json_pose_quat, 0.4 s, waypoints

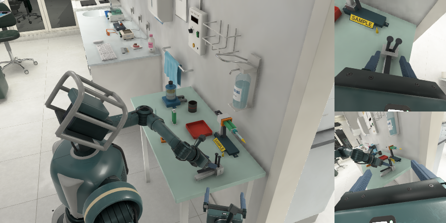R 429 -285 207, 62 78 -7, 78 -62 -1, 110. L 557 -26 81, 73 0 -68, 1 -100 0, 54. Base. Camera -26 -764 1000, 37 74 -56, 89 -46 -3
{"right": {"position": [0.429, -0.285, 0.207], "rotation": [0.301, -0.661, -0.313, -0.612], "gripper": 0.110}, "left": {"position": [0.557, -0.026, 0.081], "rotation": [0.000, -0.917, -0.004, -0.399], "gripper": 0.054}, "base": [0.000, 0.000, 0.000]}

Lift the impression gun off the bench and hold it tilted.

{"right": {"position": [0.429, -0.285, 0.208]}, "left": {"position": [0.534, -0.025, 0.041], "rotation": [0.004, -0.975, -0.002, -0.222]}, "base": [0.000, 0.001, -0.001]}
